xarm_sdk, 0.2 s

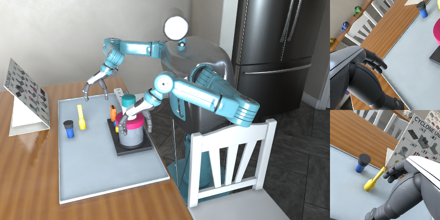R 557 -66 166, 5 16 -99, 96 -29 0, 80, tips 15 -1 125, 21 94 126, 5 94 126. L 480 362 218, -1 0 -100, -96 30 1, 74, tips 15 -2 125, 21 -91 126, 4 -91 125. Base. Camera 728 1234 804, -33 -81 -49, -92 38 0
right.set_servo_cartesian([556.6, -66.1, 165.9, 179.9, -9.4, 73.3])
right.set_gripper_position(710)
right.move_thumb(14.9, -1.4, 124.8)
right.move_index(21.3, 93.8, 125.9)
right.move_middle(4.5, 93.7, 126.0)
left.set_servo_cartesian([480.4, 361.9, 217.7, 179.6, 0.1, -107.2])
left.set_gripper_position(656)
left.move_thumb(15.0, -2.1, 124.6)
left.move_index(20.8, -91.3, 125.7)
left.move_middle(3.7, -91.2, 125.5)
base.move(0.0, 0.0, 0.0)

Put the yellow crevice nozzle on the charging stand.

right.set_servo_cartesian([585.4, -69.9, 171.0, 179.6, -14.8, 66.4])
right.set_gripper_position(800)
right.move_thumb(14.9, -6.0, 124.6)
right.move_index(21.2, 99.2, 125.7)
right.move_middle(4.6, 98.5, 125.8)
left.set_servo_cartesian([480.1, 361.8, 217.8, 179.6, 0.1, -107.2])
left.set_gripper_position(660)
left.move_thumb(15.2, -1.5, 124.6)
left.move_index(20.7, -91.2, 125.7)
left.move_middle(3.7, -91.5, 125.5)
base.move(-0.1, 0.0, 0.0)
